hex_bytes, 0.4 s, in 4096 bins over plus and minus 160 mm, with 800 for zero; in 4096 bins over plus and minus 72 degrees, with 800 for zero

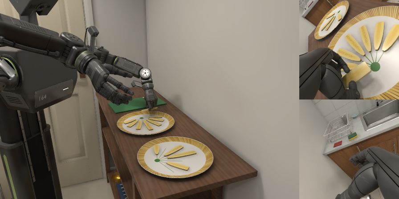R -59 173 620, 89 43 17, 6 25 -97, 81, tips 13 -10 103, 18 89 104, 3 90 105, -11 90 102, -24 88 86. L -21 514 1285, -1 100 6, -27 -6 96, 11, tips 14 -22 91, 15 -54 92, 5 -38 54, -9 -36 48, -18 -35 44. Base. Camera 1379, -1 33 94, 100 3 0

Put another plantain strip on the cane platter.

8008008008008008000008008008008008008008008008008008008008008008007432617B17DA7B6C5EFFF800800800800800800800800800800800800800800800800800800
